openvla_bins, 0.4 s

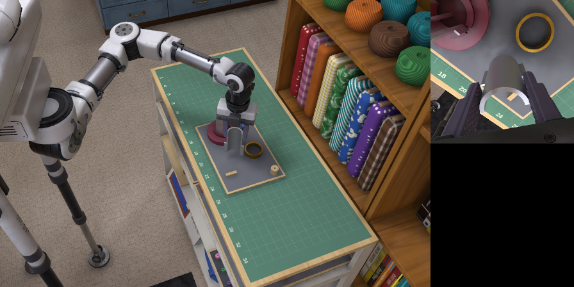R 62 -29 1311, -2 66 75, 97 19 -14, 48. Camera 1093, 1 -65 -76

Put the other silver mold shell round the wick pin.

156 76 153 128 192 201 89
